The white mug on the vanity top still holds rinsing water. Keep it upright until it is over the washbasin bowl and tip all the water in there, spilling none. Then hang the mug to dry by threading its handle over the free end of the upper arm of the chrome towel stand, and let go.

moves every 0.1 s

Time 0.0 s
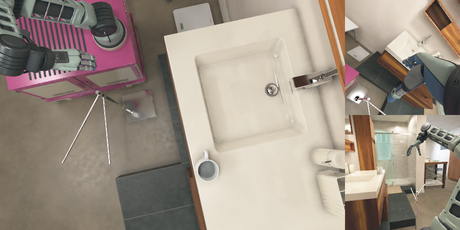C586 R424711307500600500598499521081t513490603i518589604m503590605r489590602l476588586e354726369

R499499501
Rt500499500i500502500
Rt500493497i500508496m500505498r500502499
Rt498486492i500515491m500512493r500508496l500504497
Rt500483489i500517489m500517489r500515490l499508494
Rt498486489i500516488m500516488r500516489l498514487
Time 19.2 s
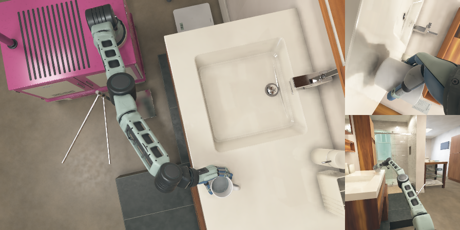C586 R543754205564547439569500573074t514492604i518580607m504577605r490577602l478587586e448772295

Rt494552496r501496500
hold
hold
R499493504
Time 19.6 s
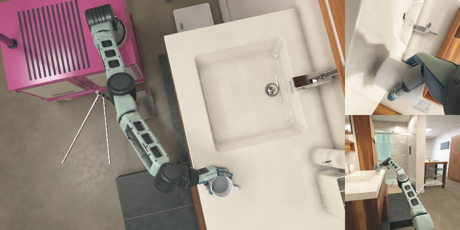C586 R543754205564547439569500573074t513492604i518580607m504577605r490577602l478587586e448772295

R501489507i499477501r500495500l499500500
R503486514500503500500
R505486520500506500500
R507485529500510500500e454466509
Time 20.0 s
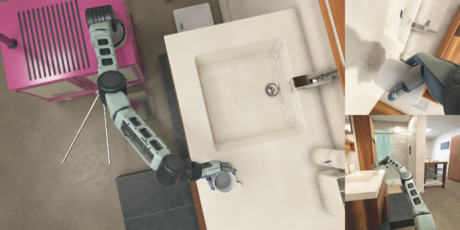C586 R546749211560547435573500568074t512492604i517580607m504577605r490577602l477588586e440766296

R513487541500513500500l499501500e458457520
R515490549500514500500e467452529
R517494552500513499500e481452537
R518497554500513499500t499551497r501492501l499501499
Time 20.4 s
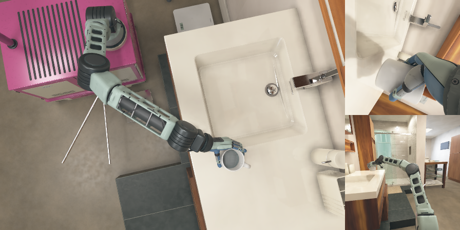C586 R553746231546547425586500552073t510493604i518580607m504578605r490578602l477589585e427746308

R517498554500512500500
R517499554500511500500t500551497r501490500l499501499
R517500553500511500500t501551497r501491500l500499501
R517500553500510500500
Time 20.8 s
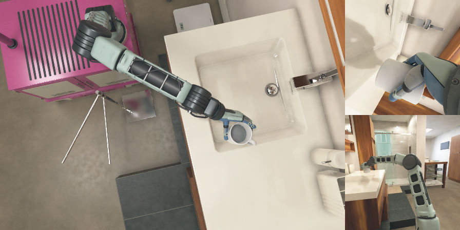C586 R561747254532547418593500536074t510493604i518580607m504578606r490577603l476590584e430727332

R516499552500509500500
R516500551499508500500t502551497i498477501r500492500l500497502e519481549
R515499549499507500500e515487539
R513500543500506500500e512492529
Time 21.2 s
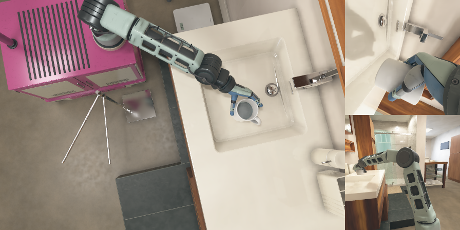C586 R568748275523547414597500526074t512492604i518580607m504577606r490577603l476588586e438718353

R511499537500505500500e508495520
R507500526e505497512
R504499517500502500500e503499506
R502498510
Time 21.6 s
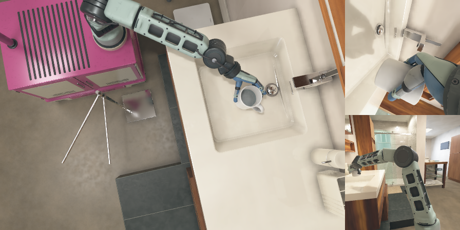C586 R571748284519547414598500521074t512492604i517580607m504577606r490577603l476588586e441717359

hold
hold
R498497501501500500500
R499497503503500499500
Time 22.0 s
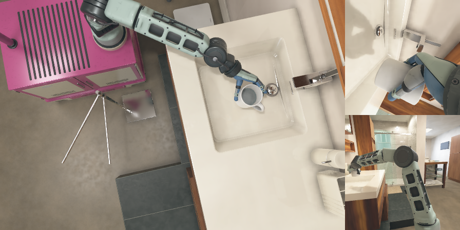C586 R571748285519548414598500521074t512492604i517580607m504577606r490577603l476588586e441717359

R499496503505500498500
R500494505509500497500e494504485
R500492505513500495500t500550497r500492500l502499501e492506477
R500492505516500494500e491507475
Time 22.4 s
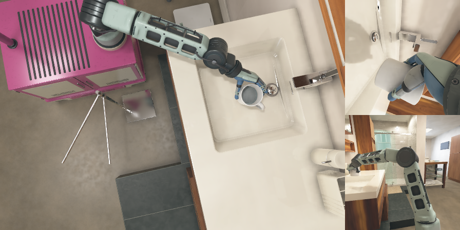C586 R572747287522560423598491520074t512492604i517580607m504577606r490577603l476588586e438718353

R500493506518500494500
R499495505518500494500m501485499l501501500
R499496504518500494500
R499497503518500494500
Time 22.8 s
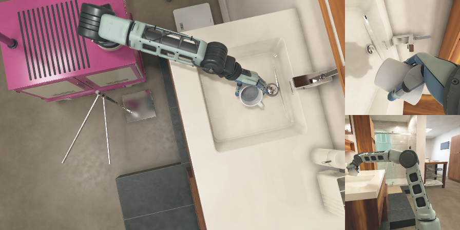C586 R572747289527576442596477516073t513492604i517580607m504577606r490576603l477588586e435721344

R499498502518500494500l499498501
R499499502518500494500
R499500501518499494500
R498501500518499494500r501494500l500498501
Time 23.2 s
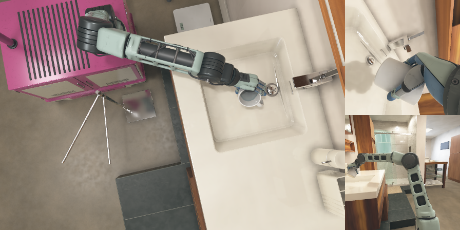C586 R573748290535587464593466508073t514492604i517579607m504576606r490576603l477586587e433725336

R498501499519500494500
R498501500518500494500
R497501498517500495500
R497501497516500495500
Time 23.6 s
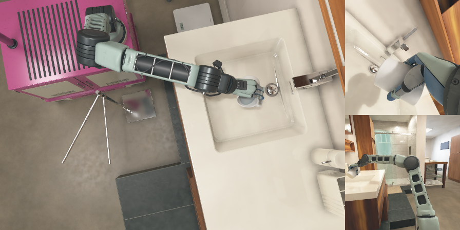C586 R573750290542590488590457498073t514492604i517579607m504576606r490576603l477586587e430731326

R498501498515500495500
R498501498514500495500t497551497l499500500
R497500497514500495500
R497500496514500495500
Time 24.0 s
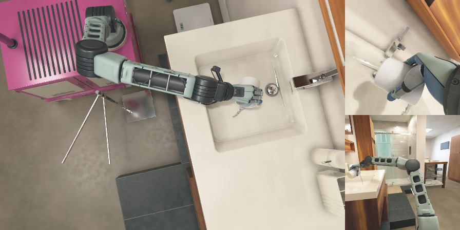C586 R572751289549587507587452487073t513492604i517579607m504576606r490576603l477586587e428736318

R497500496513500496500
R497500495513500496500r501493500
R497499496514500495500
R496499495514500495500
